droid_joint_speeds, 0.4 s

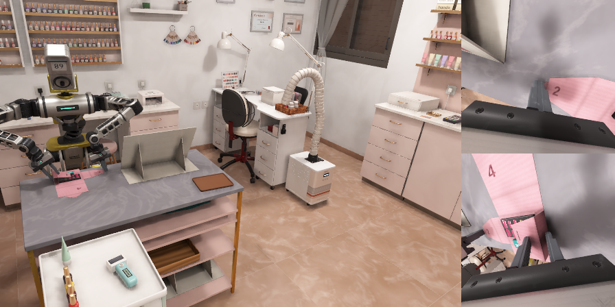R joints 89 54 -107 112 -79 52 -132, 395 -130 39, -2 45 -89, 5 -89 -45, 31. L joints 99 25 -120 108 -92 76 -97, 385 134 14, -1 23 -97, 4 -97 -23, 0. Torso joints 362. Base. Camera 2180 -105 898, -78 47 -41, 49 87 6

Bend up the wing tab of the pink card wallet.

[0.00, 0.00, 0.00, 0.00, 0.00, 0.00, 0.00, 0.73, 0.02, 0.00, 0.02, 0.01, 0.02, 0.02, 0.00, 1.00, 0.000, 0.000, 0.000, 0.000]
